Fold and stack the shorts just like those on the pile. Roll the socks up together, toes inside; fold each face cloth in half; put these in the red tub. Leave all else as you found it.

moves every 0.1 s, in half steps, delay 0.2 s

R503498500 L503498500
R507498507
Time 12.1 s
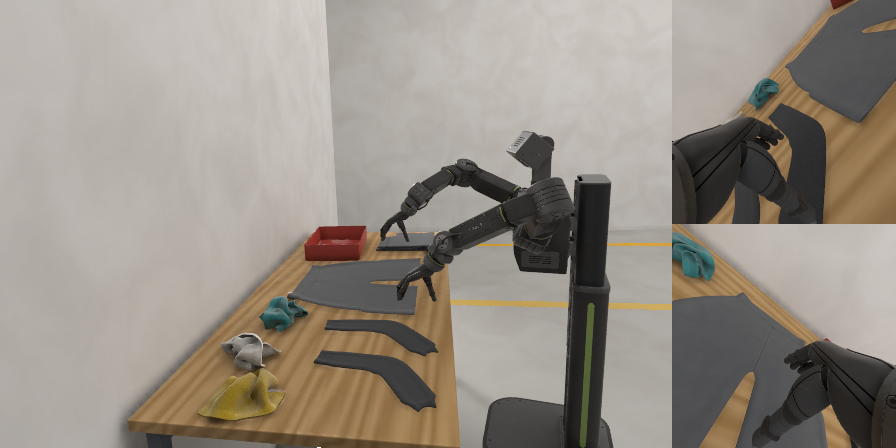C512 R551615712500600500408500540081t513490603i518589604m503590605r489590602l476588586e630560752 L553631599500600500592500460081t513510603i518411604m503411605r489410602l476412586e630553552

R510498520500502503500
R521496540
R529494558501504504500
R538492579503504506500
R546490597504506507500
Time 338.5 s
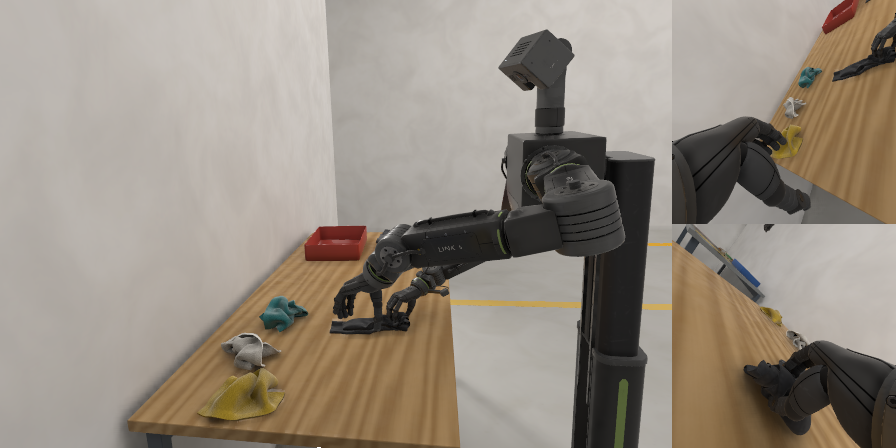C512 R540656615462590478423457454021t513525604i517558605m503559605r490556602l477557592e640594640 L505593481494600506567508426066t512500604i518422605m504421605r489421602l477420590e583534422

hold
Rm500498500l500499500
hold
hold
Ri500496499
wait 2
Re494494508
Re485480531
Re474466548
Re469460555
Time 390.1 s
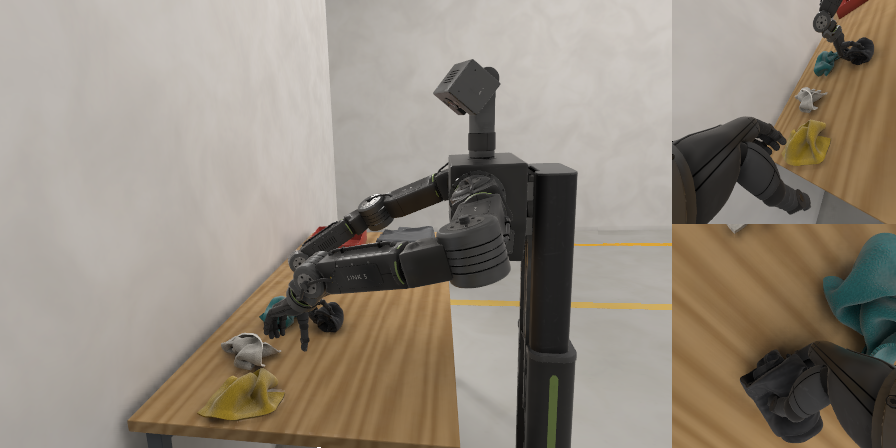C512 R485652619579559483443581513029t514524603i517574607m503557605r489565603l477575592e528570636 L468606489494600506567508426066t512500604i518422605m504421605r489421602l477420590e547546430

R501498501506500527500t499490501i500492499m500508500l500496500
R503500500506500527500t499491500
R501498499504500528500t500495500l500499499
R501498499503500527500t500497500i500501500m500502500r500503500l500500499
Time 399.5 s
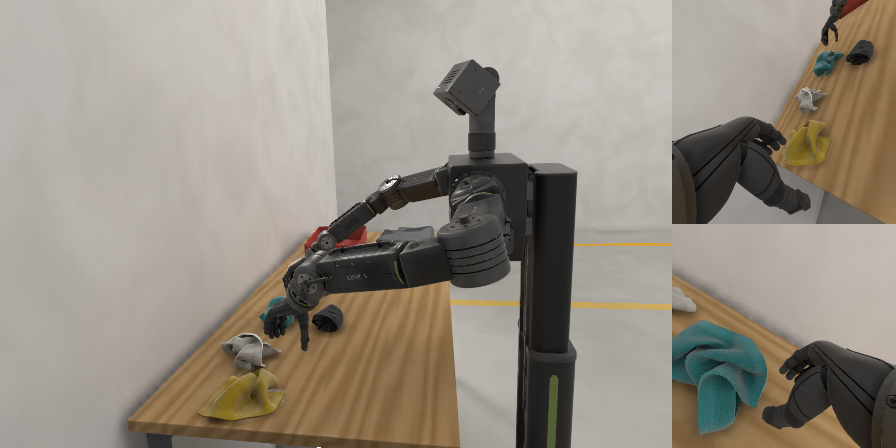C512 R456641661487596477403492523046t513511604i517569606m504568605r490569602l477570592e548561665 L468606489494600506567508427066t512500604i518422605m504421605r489421602l477420590e547546430

R503504503497500500500
R501510507496500501500
R501516510493500501500
R500522511493500501500
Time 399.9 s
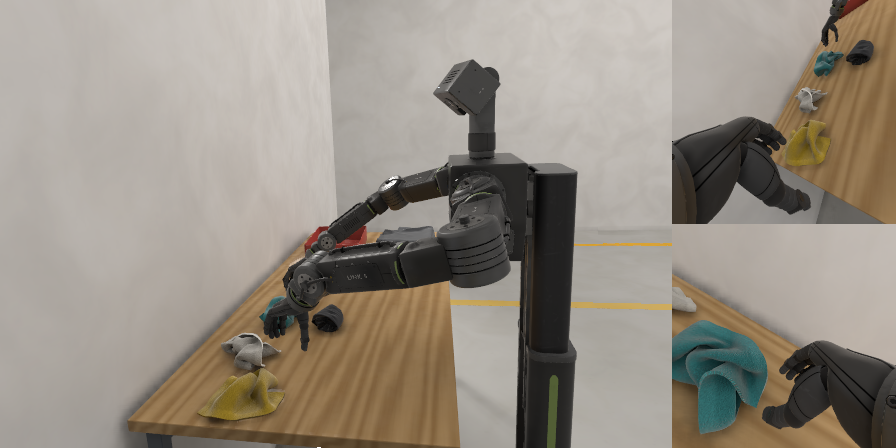C512 R456642662487596476403493523046t513511604i517569606m504568605r490569602l477570592e548563665 L468606489494600506567508427066t512500604i518422605m504421605r489421602l477420590e547546430

R501528513490500501500i500499500m500499500r500499500
R500532511489500502500
R502534511487500504500
R501534510486500502500
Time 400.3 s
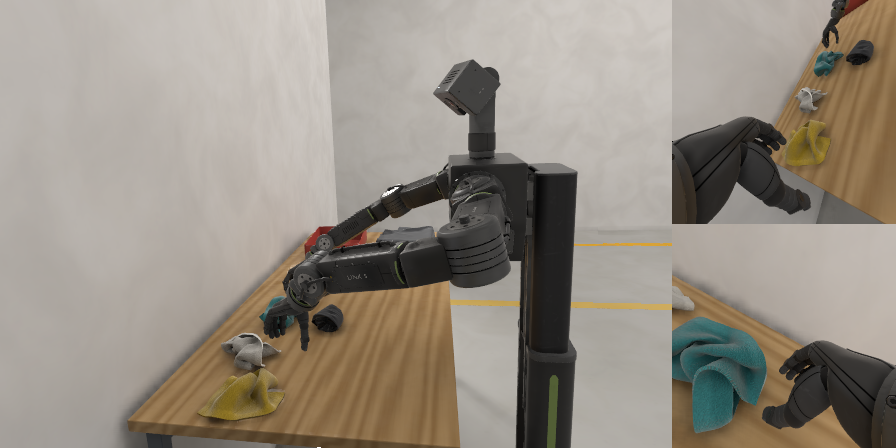C512 R455646663487595471403493523045t513511604i517568606m504568605r490569602l477570592e549571662 L468606489494600506567508427066t512500604i518422605m504421605r489421602l477420590e547546430

R503536506486500502500
R501534499489500502500
R503534492491502502500
R501528483
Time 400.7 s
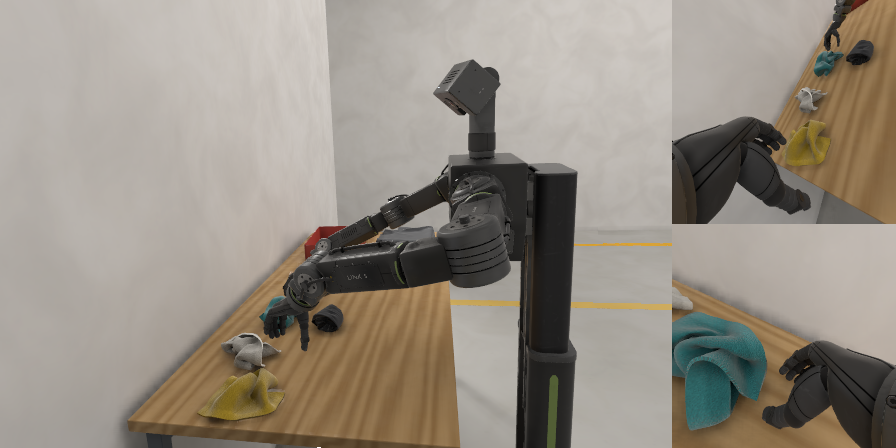C512 R455651664486592464403494523045t513511604i517568606m504568605r490568602l477570592e547579656 L468606489494600506567508427066t512500604i518422605m504421605r489421602l477420590e547546430

R500522476
R497514473
R496508469
R496504469
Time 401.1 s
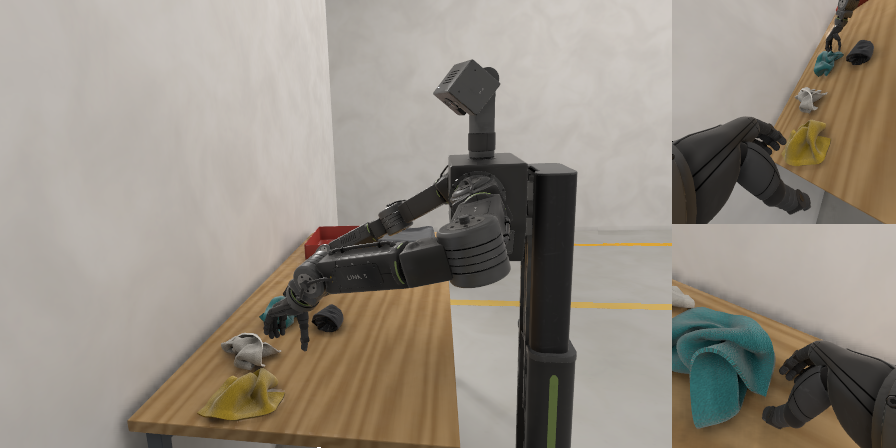C512 R455655661485591462403494524045t513511604i517568606m504568605r490568602l477570592e546582652 L468606489494600506567508427066t512500604i518422605m504421605r489421602l477420590e547546430

R497500470
R498498477
R501498483
R500498489
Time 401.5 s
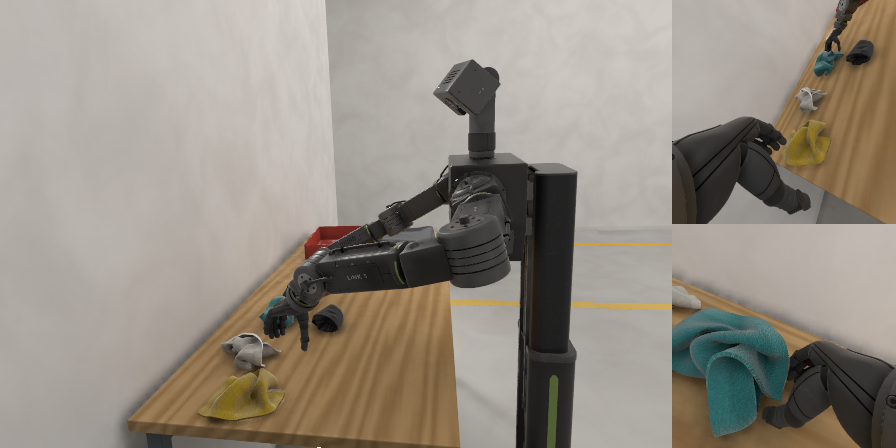C512 R454656657485591462403494524045t513511604i517568606m504568605r490568602l477570592e546582652 L468606489494600506567508427066t512500604i518422605m504421605r489421602l477420590e547546430

hold
hold
hold
hold
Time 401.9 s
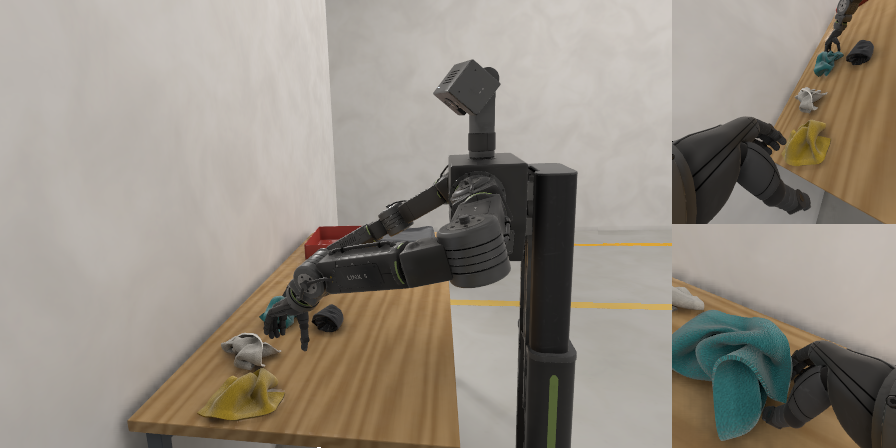C512 R453656655485591462403494524045t513511604i517568606m504568605r490568602l477570592e546582652 L468606489494600506567508427066t512500604i518422605m504421605r489421602l477420590e547546430

Rt500501500r500496500l500495500
Rt500507499i500497499m500498499r500494500l500494500
Rt501513498i500494499m500496499
Rt501516498i500492499m500495499r500496500l500497500
Rt501513498i500492499m500495500r500496500l500497500
R504496499t500509498i500493499m500495500r500495500l500495500
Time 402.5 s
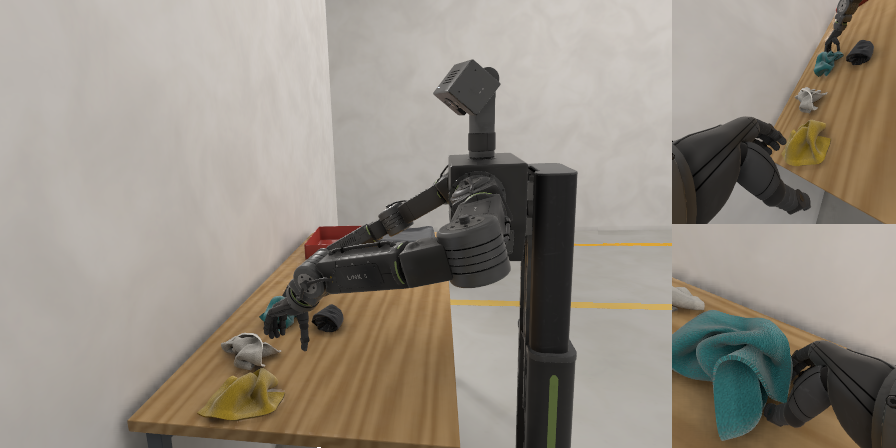C512 R453656655485591462403494524033t513519603i517564605m504565605r490563602l476565592e546582652 L468606489494600506567508427066t512500604i518422605m504421605r489421602l477420590e547546430

Rt500507499i500494499m500494500r500495500l500494500
R506496500499498501500r500495500
Rt500501501i500498500r500496500l501496500
Rt500497501m500498500r500496500l501496500
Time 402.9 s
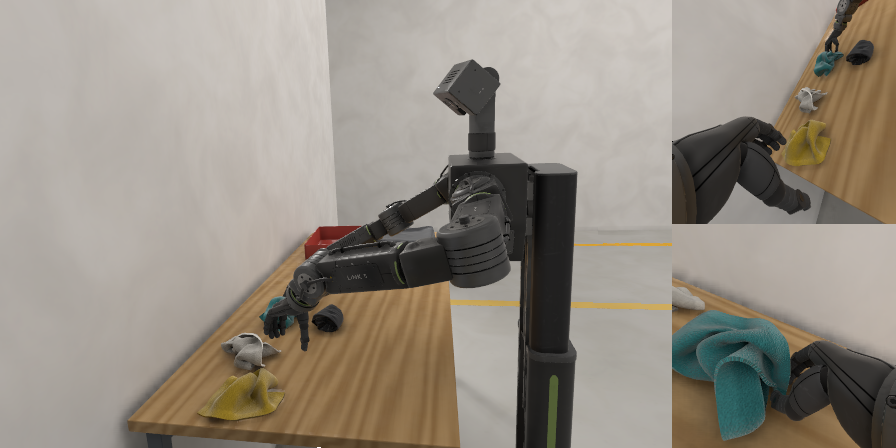C512 R454656655485591462403494524014t513531602i517556604m504559604r490558602l476559592e546582653 L468606489494600506567508427066t512500604i518422605m504421605r489421602l477420590e547546430

R503500500500500500500t500496502i500500501r500497500l500496500
Rt500496501r500497500
Rt499497501r500499500
R504498499t499496501i501501501m500501501r500502500l500502500
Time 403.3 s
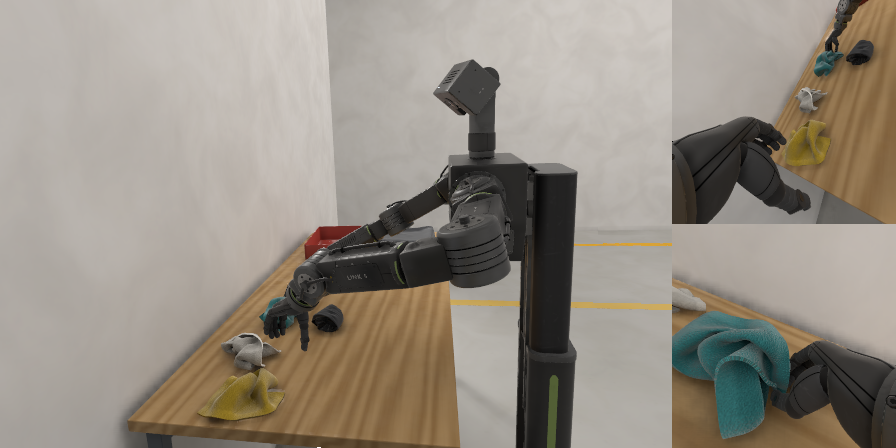C512 R454656655485591462403494524014t513529603i517555604m504556604r490553602l477555592e546582652 L468606489494600506567508427066t512500604i518422605m504421605r489421602l477420590e547546430

Rt499496501i501500501m500500501r500504500l500504500
hold
hold
hold
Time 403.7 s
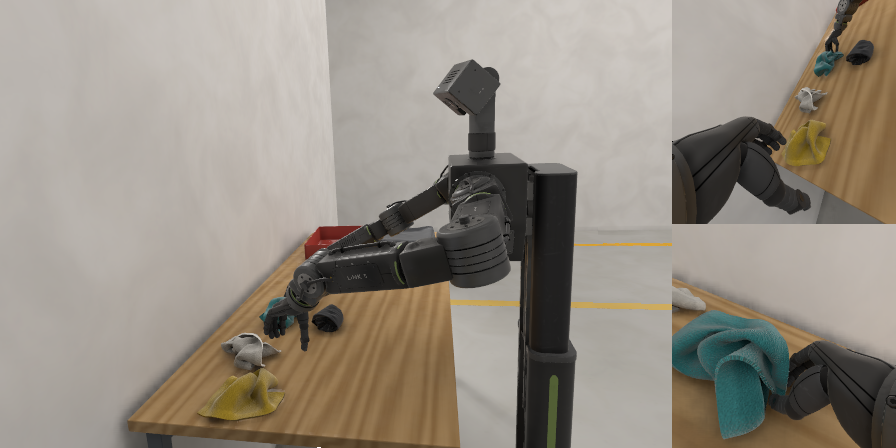C512 R454656655485591462403494524019t513524604i518556606m504556605r490555602l477556592e546582653 L468606489494600506567508427066t512500604i518422605m504421605r489421602l477420590e547546430

Rt500501500i500498500r500496500l500496500
Rt501507498i499495498m500498499r500493500l500493500
Rt501513497i499492498m500496499
Rt501515496i499492498
R506496500t501510497m500497499
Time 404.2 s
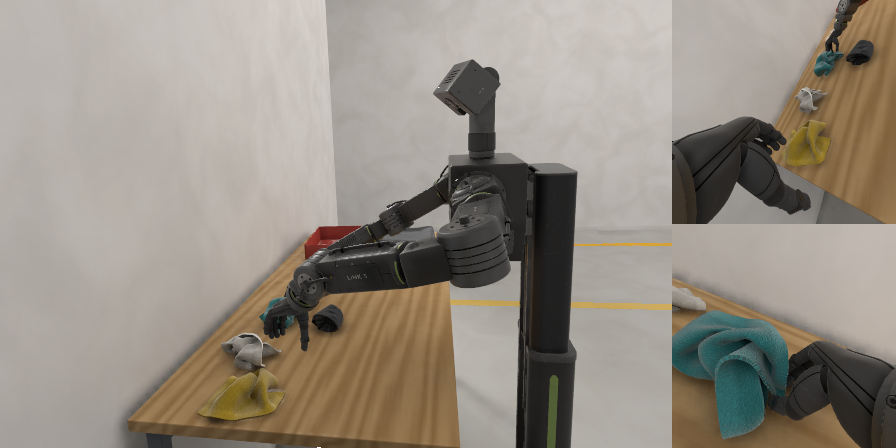C512 R454656655485591462403494524014t513527604i518552605m504555605r490552602l476553592e547582653 L468606489494600506567508427066t512500604i518422605m504421605r489421602l477420590e547546430

Rt501507497i500495498m500497499r500498500l501498500
Rt501507497i500494498r500498500
Rt501507498l500498500
hold
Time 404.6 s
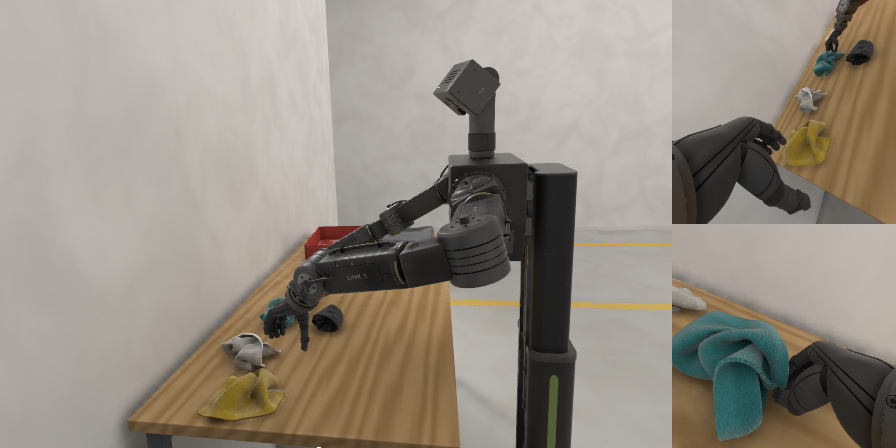C512 R454656655485591462403494524004t513534602i517549604m504551604r490548602l477550592e547582653 L468606489494600506567508427066t512500604i518422605m504421605r489421602l477420590e547546430

Ri500494498m500498500r500499500
Rt501507497i500493498l500499500
R504498499r500499500
Rt501508497i500492498m500498499r500499500
Rl500499500
Rm500498499
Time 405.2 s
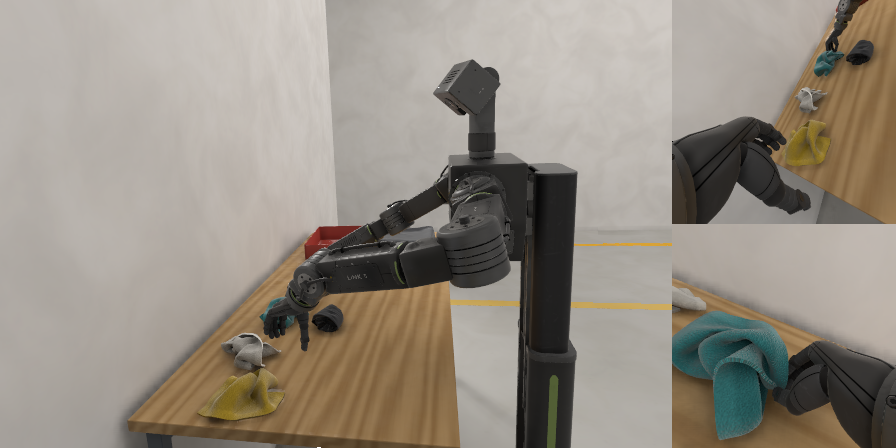C512 R454656655485591462403494524003t513534602i518549605m504550604r490546602l477548592e547582654 L468606489494600506567508427066t512500604i518422605m504421605r489421602l477420590e547546430

Rr500499500
Rm500497500l500499500
hold
Rt501509497i499492497
Rr500499500
Rl500499500
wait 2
R500488497503500500500t501509497
R499476493506500500500
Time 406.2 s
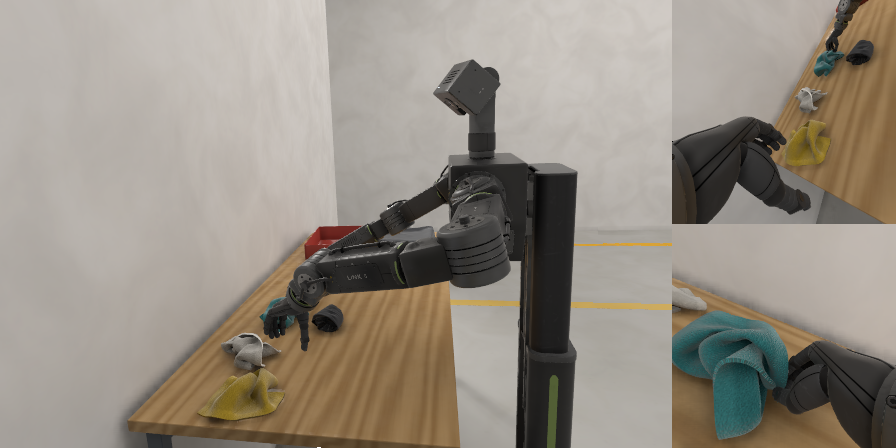C512 R454656655485591462403494524002t513535603i518549605m504549605r490544602l476546592e547582654 L468606489494600506567508427066t512500604i518422605m504421605r489421602l477420590e547546430

R496460487510500499500m500497499
R497446481514500498500i499491497e486420538
R497432476517500495500t501510496r500499500e468384533
R498424474521500494500e448352515
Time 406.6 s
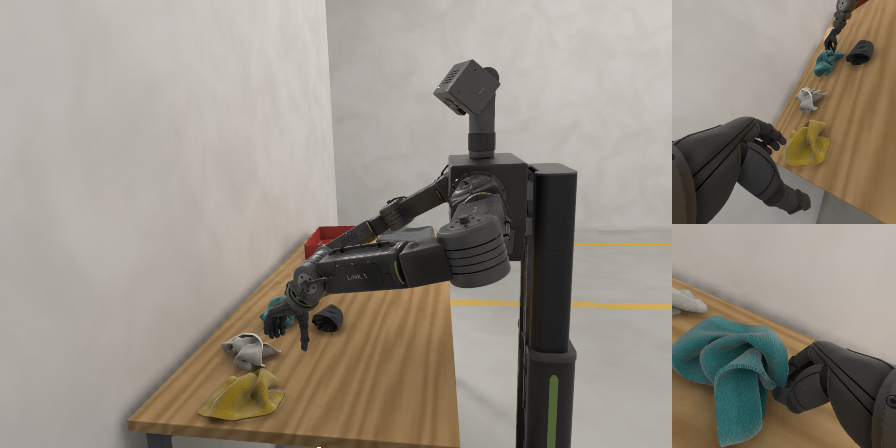C512 R453651654485593466403493524002t513535603i518549605m504549605r490544602l476546592e547576658 L468606489494600506567508427066t512500604i518422605m504421605r489421602l477420590e547546430

R504424480520500492500e442348496
R508426488519500494500e473386503
R507426490517502495500e504430516
R506420489516502496500e523462528
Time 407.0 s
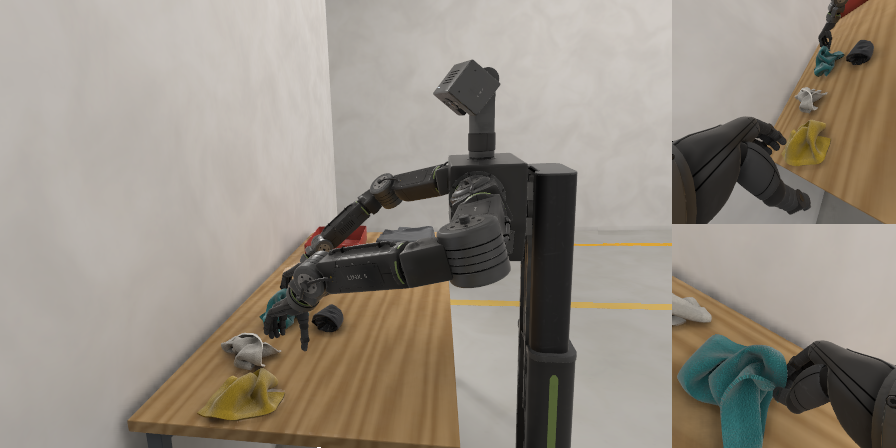C512 R452640650488596476403493522002t512535603i517549605m504549605r490543602l476546592e540554659 L468606489494600506567508427066t512500604i518422605m504421605r489421602l477420590e547546430

R502414487514502501500e530472530
R501408486513500499500
R501406483511500500500
R499406482511500500500
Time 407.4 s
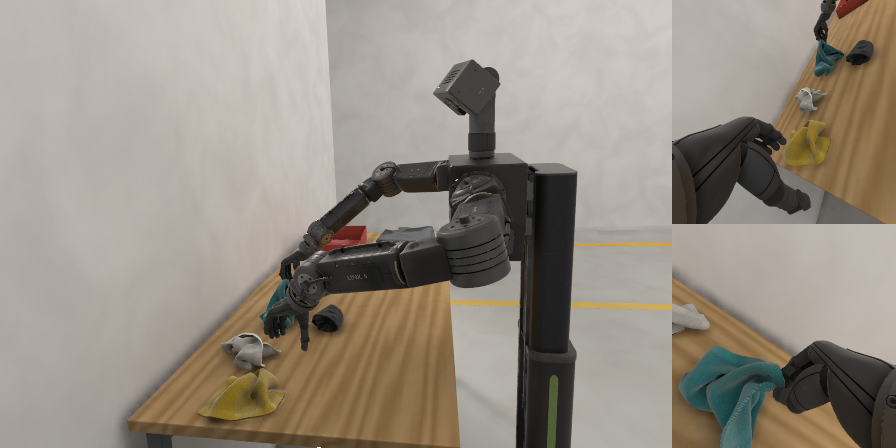C512 R453627649489598484403492523002t512535603i517549605m504549605r490543602l476546592e544548664 L468606489494600506567508426066t512500604i518422605m504421605r489421602l477420590e547546430

R501406483511500500500
R502408485510500499500
R503408486510500499500
R505408487511500498500e504448499
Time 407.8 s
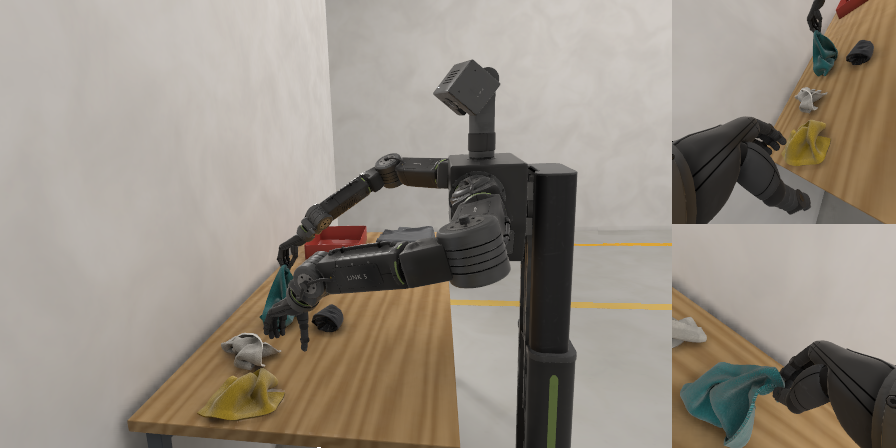C512 R452613646489599491403491522002t512535603i517549605m504549605r490543602l476546592e546541666 L468606489494600506567508427066t512500604i518422605m504421605r489421602l477420590e547546430

R505408487511500498500e506448497
R506406489511500498500e503446494
R506406489510500499500e507450496
R509406492511500500500e510450496
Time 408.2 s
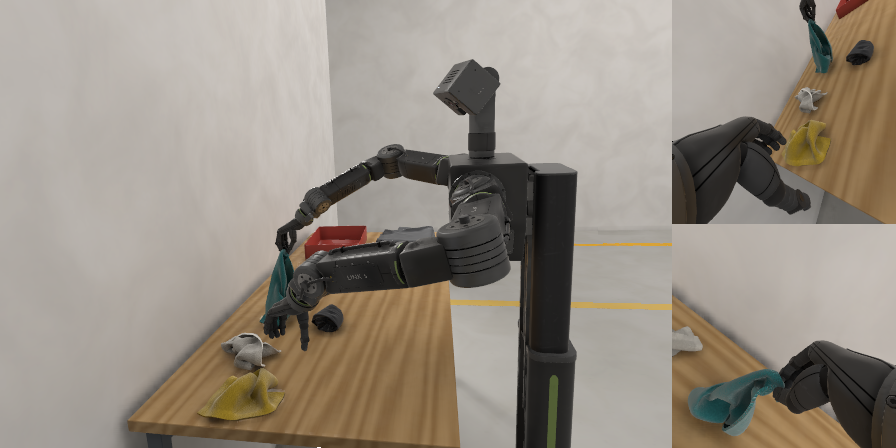C512 R452599644489599496403491522002t512535603i517549605m504549605r490543602l476546592e547533666 L468606489494600506567508427066t512500604i518422605m504421605r489421602l477420590e547546430

R510406493510500502500
R513408496508500503500
R513408496507500505500
R516408496507498505500
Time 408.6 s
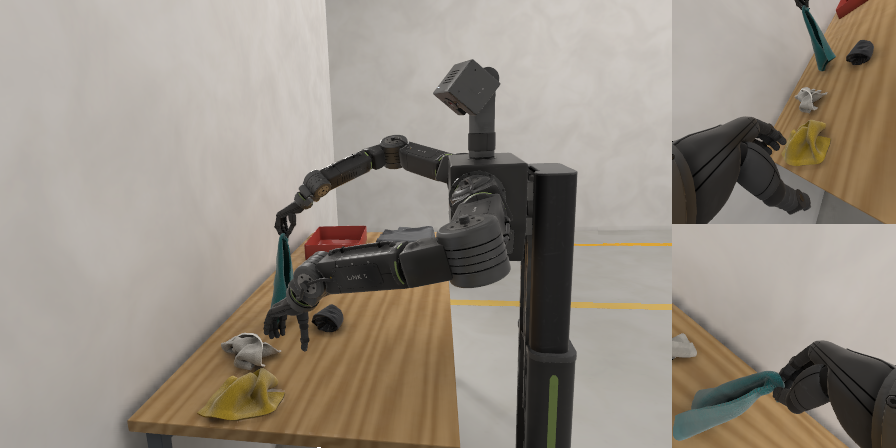C512 R453584643489599502403489521002t512535603i517549605m504549605r490543602l476546592e550526666 L468606489494600506567508426066t512500604i518422605m504421605r489421602l477420590e547546430

R520408498507498507500
R524408497507500507500e525464504
R526408498507500507500e528464504
R527410497505500506500e527464503
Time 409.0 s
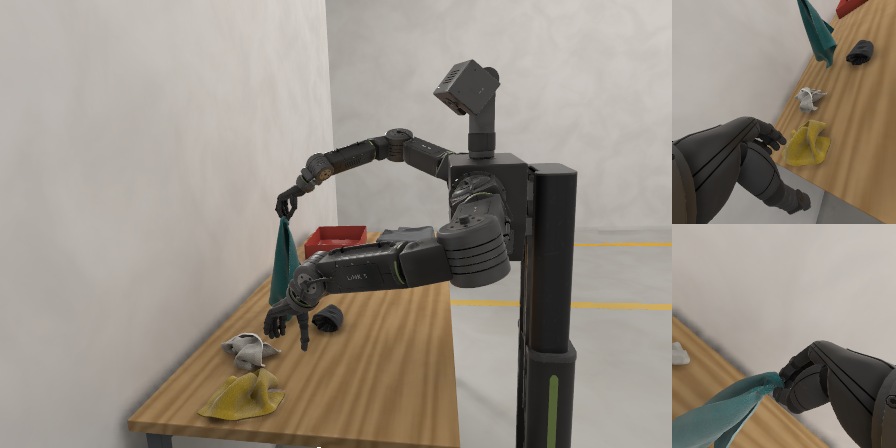C512 R456570643485599506403484520002t512535603i517549605m504549605r490543602l476546592e554520667 L468606489494600506567508427066t512500604i518422605m504421605r489421602l477420590e547546430

R528410498505500506500e530468503
R531412498505500506500e530470503
R533412500507500507500e530472503
R535412500507500507500e531472504
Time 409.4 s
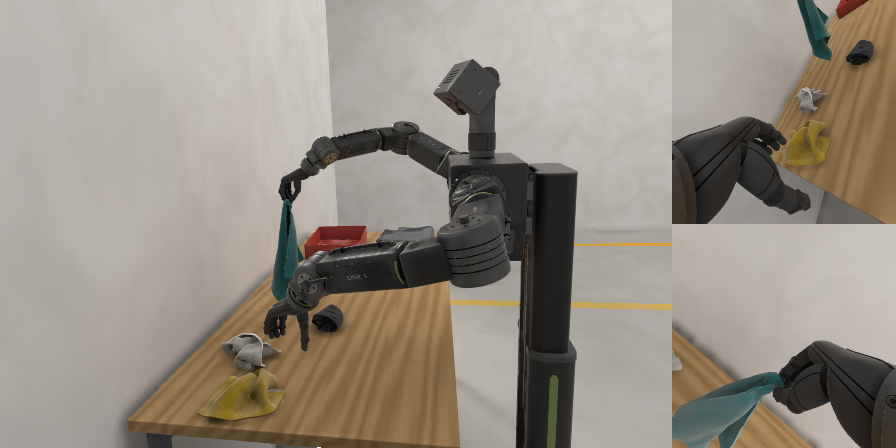C512 R459556643482598509404480520002t512535603i517549605m504549605r490543602l476546592e559515668 L468606489494600506567508426066t512500604i518422605m504421605r489421602l477420590e547546430

R534414501505500506500e530474503 L503498500
R532422503505500506500
R530434503
R524448502503500503500
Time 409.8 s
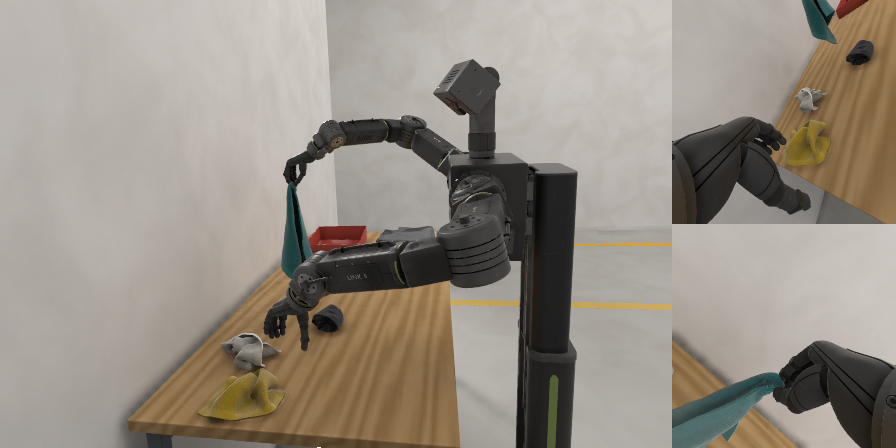C512 R464543643478597512405476519002t512535603i517549605m504549605r490543602l476546592e564511669 L468606489494600506567508426066t512500604i518422605m504421605r489421602l477420590e547546430

R518462502503500503500
hold
hold
hold
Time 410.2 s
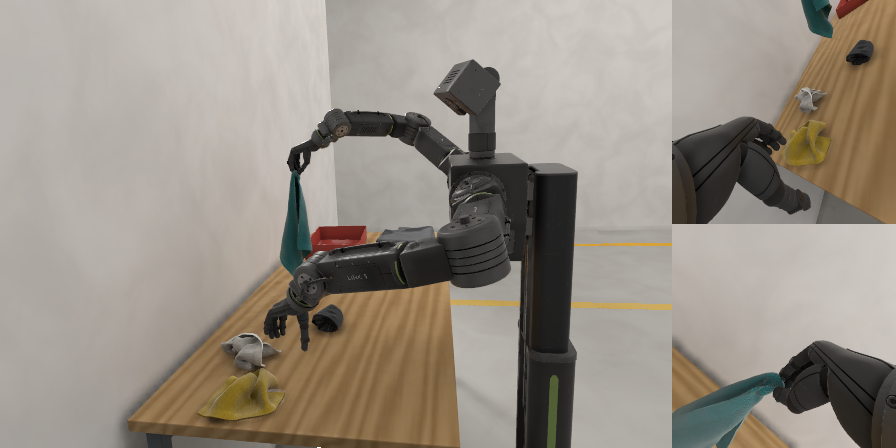C512 R467536643476596513405474519002t512535603i517549605m504549605r490543602l476546592e566509669 L468606489494600506567508427066t512500604i518422605m504421605r489421602l477420590e547546430

hold
hold
hold
hold
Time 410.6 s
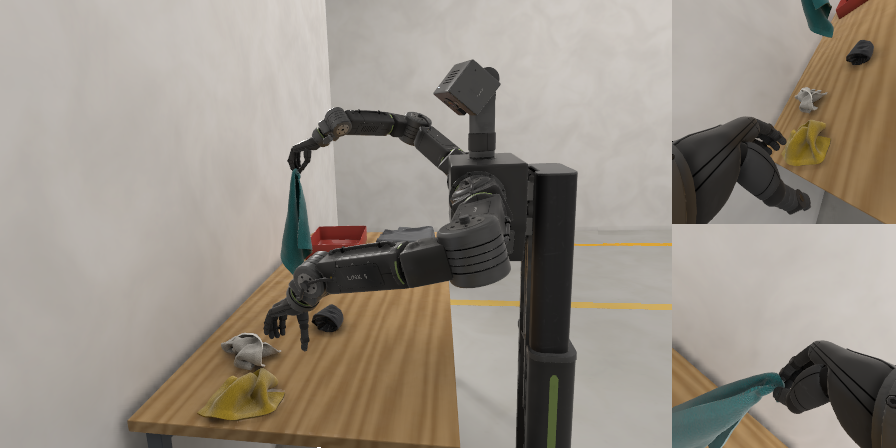C512 R467536643476596514405474519002t512535603i517549605m504549605r490543602l476546592e566509669 L468606489494600506567508426066t512500604i518422605m504421605r489421602l477420590e547546430

R504500502
hold
hold
hold
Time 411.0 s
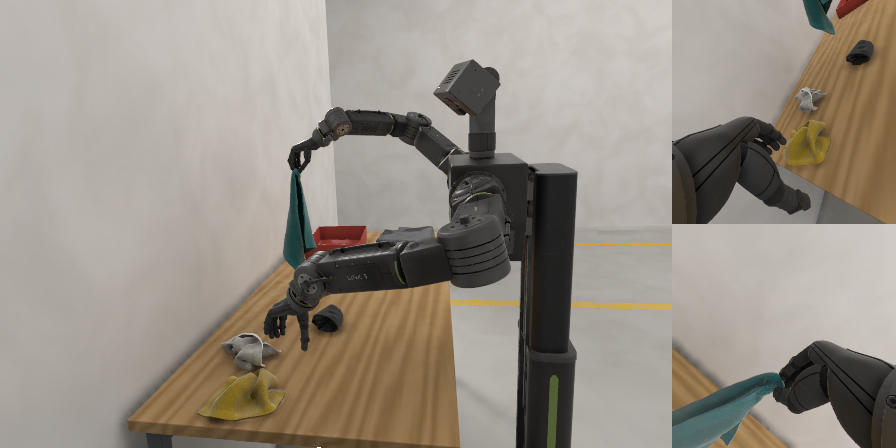C512 R467536643476596514405474519002t512535603i517549605m504549605r490543602l476546592e566509669 L468606489494600506567508427066t512500604i518422605m504421605r489421602l477420590e547546430

hold
hold
hold
hold
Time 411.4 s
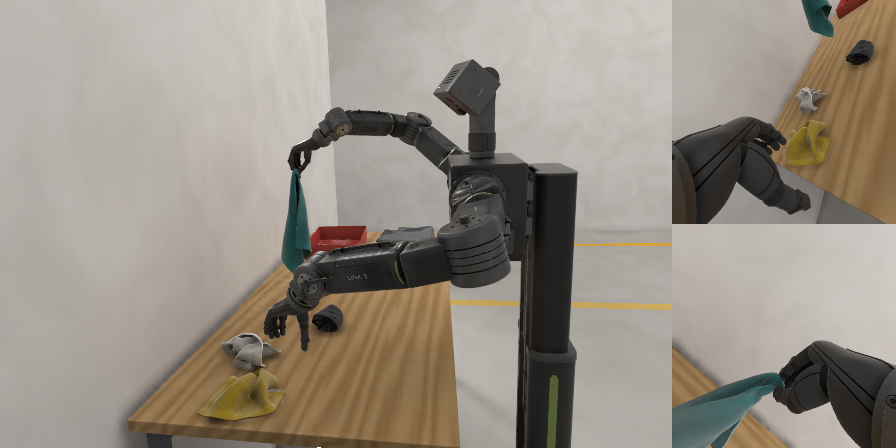C512 R467536643476596514405474519002t512535603i517549605m504549605r490543602l476546592e566509669 L468606489494600506567508427066t512500604i518422605m504421605r489421602l477420590e547546430

hold
hold
hold
hold
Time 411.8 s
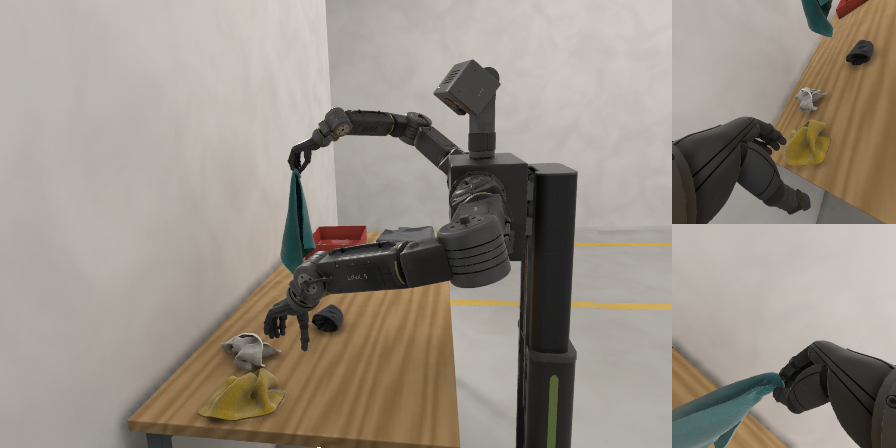C512 R467536643476596514405474519002t512535603i517549605m504549605r490543602l476546592e566509669 L468606489494600506567508427066t512500604i518422605m504421605r489421602l477420590e547546430

hold
hold
hold
hold
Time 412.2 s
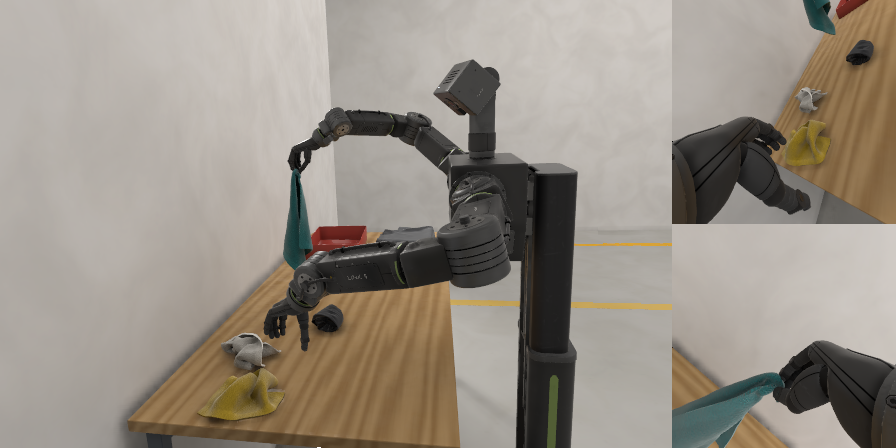C512 R467536643476596514405474519002t512535603i517549605m504549605r490543602l476546592e566509669 L468606489494600506567508427066t512500604i518422605m504421605r489421602l477420590e547546430

hold
hold
hold
hold
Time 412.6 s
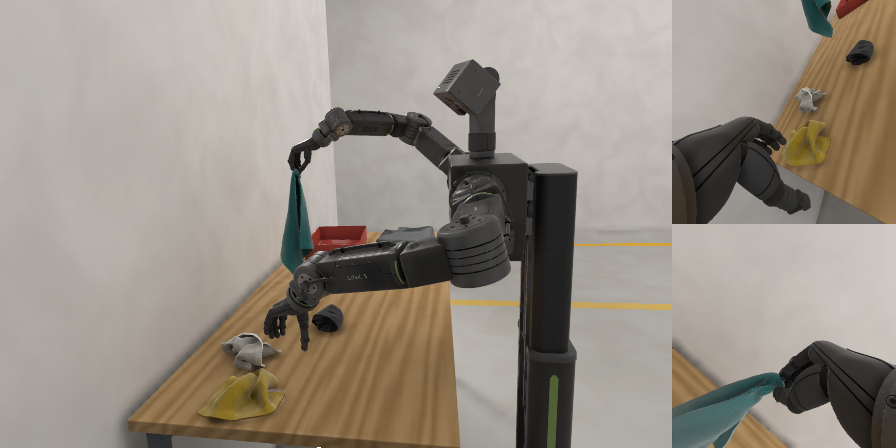C512 R467536643476596514405474519002t512535603i517549605m504549605r490543602l476546592e566509669 L468606489494600506567508427066t512500604i518422605m504421605r489421602l477420590e547546430

hold
hold
hold
hold
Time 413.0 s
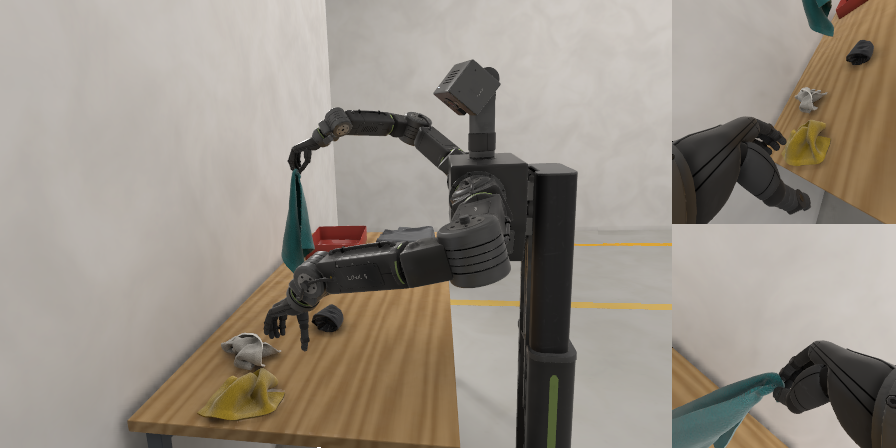C512 R467536643476596514405474519002t512535603i517549605m504549605r490543602l476546592e566509669 L468606489494600506567508427066t512500604i518422605m504421605r489421602l477420590e547546430

hold
hold
hold
hold
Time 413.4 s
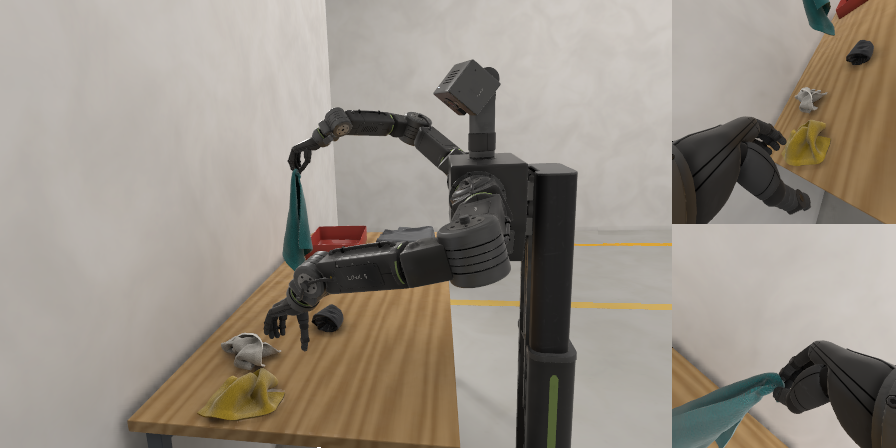C512 R467536643476596514405474519002t512535603i517549605m504549605r490543602l476546592e566509669 L468606489494600506567508427066t512500604i518422605m504421605r489421602l477420590e547546430

hold
hold
hold
hold
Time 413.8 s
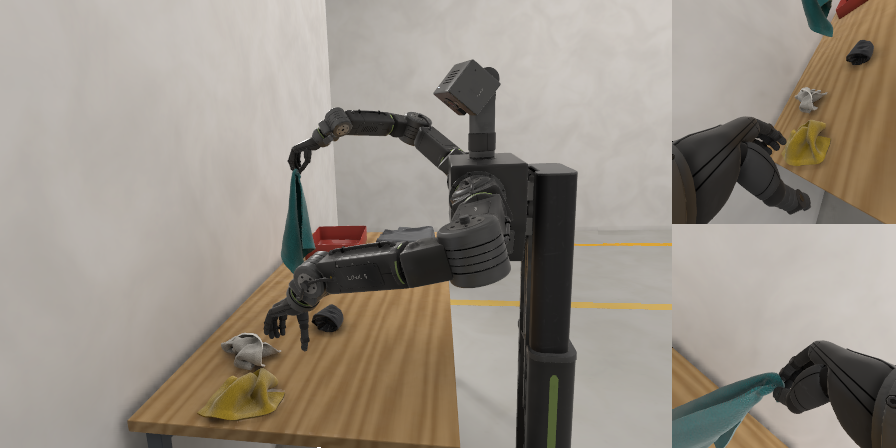C512 R467536643476596514405474519002t512535603i517549605m504549605r490543602l476546592e566509669 L468606489494600506567508427066t512500604i518422605m504421605r489421602l477420590e547546430

hold
hold
hold
hold
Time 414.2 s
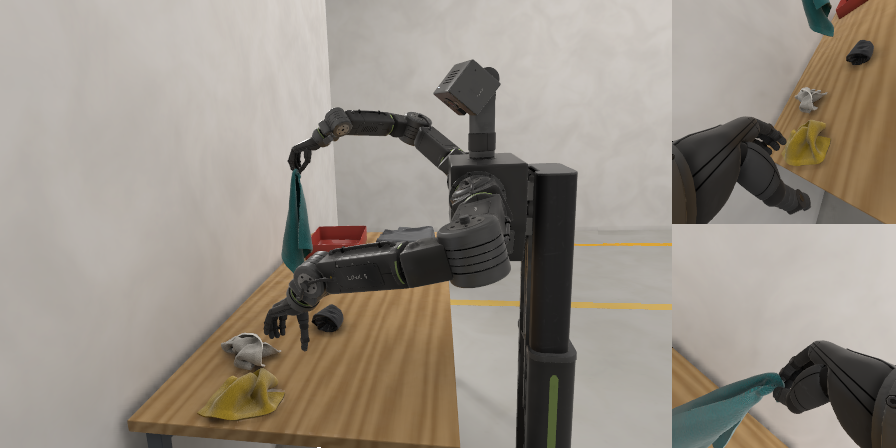C512 R467536643476596514405474519002t512535603i517549605m504549605r490543602l476546592e566509669 L468606489494600506567508427066t512500604i518422605m504421605r489421602l477420590e547546430

hold
hold
hold
hold
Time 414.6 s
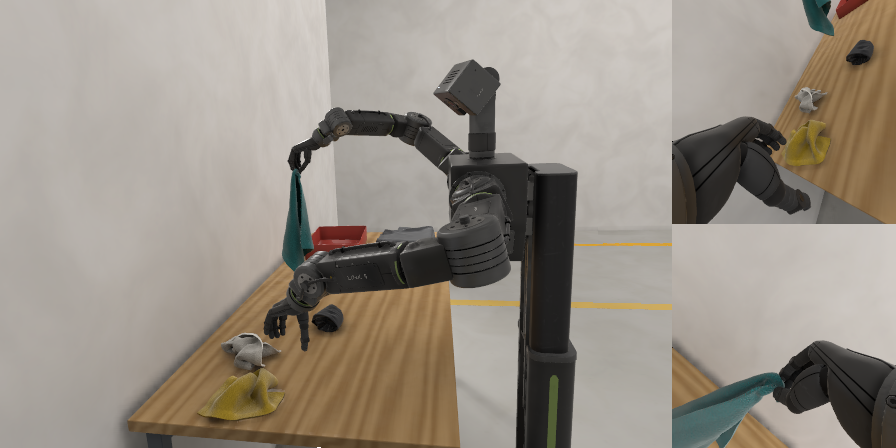C512 R467536643476596514405474519002t512535603i517549605m504549605r490543602l476546592e566509669 L468606489494600506567508427066t512500604i518422605m504421605r489421602l477420590e547546430

hold
hold
hold
hold
